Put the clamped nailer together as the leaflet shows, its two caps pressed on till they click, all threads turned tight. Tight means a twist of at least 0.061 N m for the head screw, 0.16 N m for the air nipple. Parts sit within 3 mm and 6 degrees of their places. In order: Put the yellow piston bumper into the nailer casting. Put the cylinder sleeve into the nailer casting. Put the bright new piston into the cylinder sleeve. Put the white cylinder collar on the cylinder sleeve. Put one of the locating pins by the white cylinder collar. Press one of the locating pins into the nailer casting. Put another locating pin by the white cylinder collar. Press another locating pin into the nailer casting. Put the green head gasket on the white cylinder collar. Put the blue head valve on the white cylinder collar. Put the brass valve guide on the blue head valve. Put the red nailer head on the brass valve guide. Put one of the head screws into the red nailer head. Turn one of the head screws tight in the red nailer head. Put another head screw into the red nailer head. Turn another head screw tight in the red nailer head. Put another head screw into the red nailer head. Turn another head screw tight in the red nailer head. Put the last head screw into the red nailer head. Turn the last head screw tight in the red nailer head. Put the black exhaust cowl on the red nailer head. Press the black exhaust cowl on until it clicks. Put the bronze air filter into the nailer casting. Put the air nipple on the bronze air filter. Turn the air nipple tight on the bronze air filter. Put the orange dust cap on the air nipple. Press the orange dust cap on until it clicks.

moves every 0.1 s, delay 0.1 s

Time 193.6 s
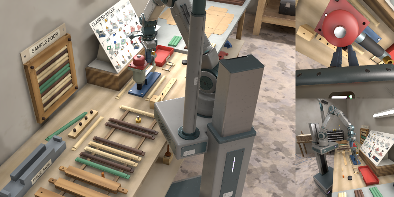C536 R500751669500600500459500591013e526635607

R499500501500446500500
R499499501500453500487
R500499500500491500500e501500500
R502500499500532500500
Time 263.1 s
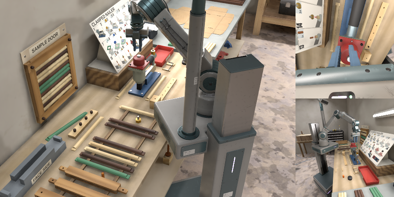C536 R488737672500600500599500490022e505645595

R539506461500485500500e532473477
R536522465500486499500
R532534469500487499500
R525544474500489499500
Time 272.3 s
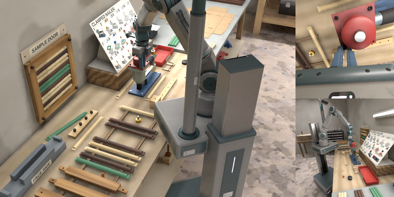C536 R493750652500600500549500587007e519634592

R499500499500554500500
R499500499500558500500
R498500499500558500500e480512484
R498500499500557500500
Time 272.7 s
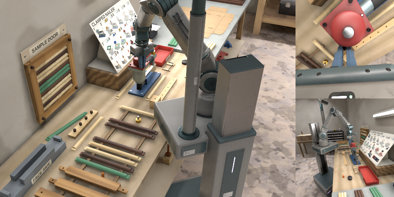C536 R493750652500600500594500535007e512638585

R498500500500557500500
R498500500500550500510e481514487
R500500500500512500505
R501500500500469500500
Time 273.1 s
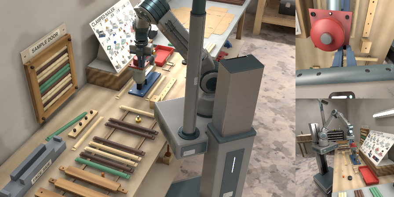C536 R492750652500600500595500467009e506642581

R503500501500447500500e519487514
R503500500500443500500
R502500500500442500500
R502500501500442500500e517490515
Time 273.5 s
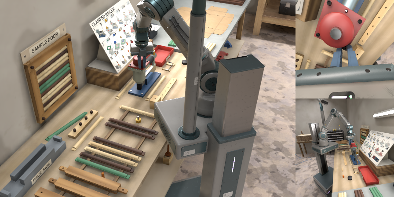C536 R492750652500600500597500526012e512638585

R502500502500443500500
R501500501500450500488
R501500501500489500500
R500500499500531500500e489505491
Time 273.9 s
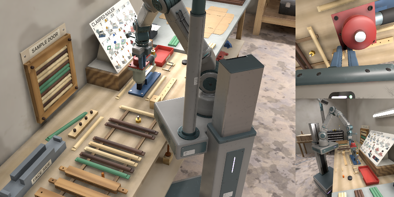C536 R493750652500600500549500587012e519634592

R499500499500554499500
R499500499500558500500
R498500499500558500500e480512484
R498500499500558500500
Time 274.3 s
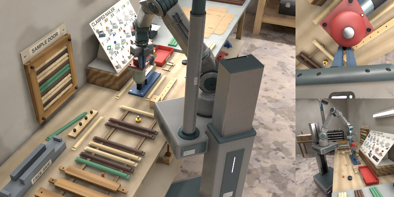C536 R493750652500600500589500545007e514637587

R498500500500557500500
R498500500500550500510e481515486
R500500500500511500505
R501500500500469500500
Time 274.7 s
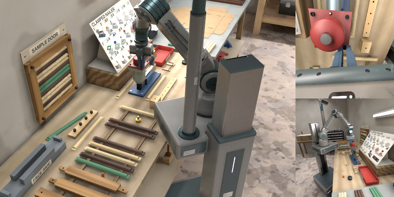C536 R492750652500600500594500467007e506642581

R503500501500447500500
R503500501500443500500e518487514
R502500500500442500500
R502501501500442500500
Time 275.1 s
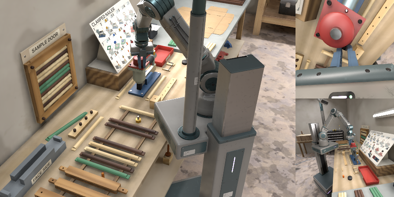C536 R493750652500600500597500526012e512638586

R502500502500443500500e517492514
R501500501500451500488
R500500500500489500500
R499500499500530500500
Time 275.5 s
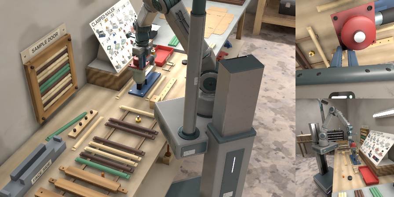C536 R493751652500600500549500587010e519634591

R499500499500553500500e483508485
R498500499500558500500
R498500499500558500500
R498500500500558500500e479513484
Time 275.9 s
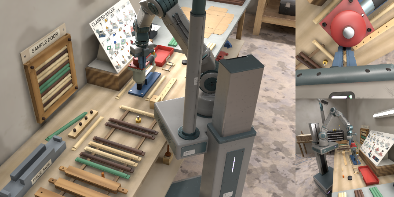C536 R493751652500600500589500545007e514637587

R498500500500558500500
R498500501501550500510
R500500500500511500506
R502500500500469500500e510493507
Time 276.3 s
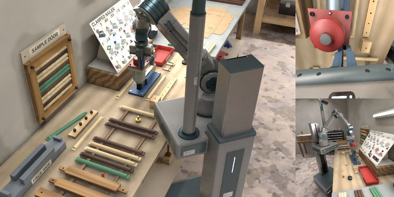C536 R492751652500600500594500467016e506642581

R503500501500447500500
R503500500500442500500
R502500500500442500500
R502500501500443500500e516490514
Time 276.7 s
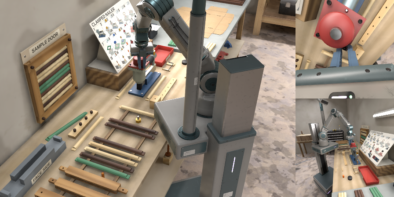C536 R493751652500600500597500526013e512638586

R502500502500443500500
R501500501500450500487
R500500501500487500500
R500499499500528500500e491505491
